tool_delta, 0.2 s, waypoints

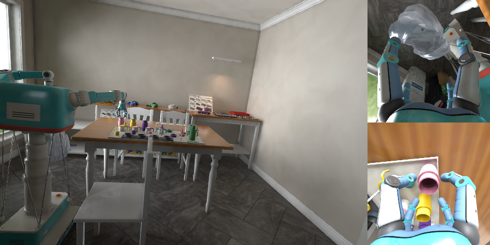R -591 384 1964, 0 100 -1, 66 1 75, 65, tips 0 -40 123, 39 0 123, 0 39 123, -39 0 123. L -1145 263 1697, 0 100 0, 100 0 10, 126, tips 0 73 123, 73 0 123, 0 -73 123, -73 0 123. Base. Camera 509, 2 19 98, 99 -12 0

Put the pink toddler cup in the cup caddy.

R500501519500500500501t500500500i500500500m500500500r500500500 L500500499500500500500 B500500500
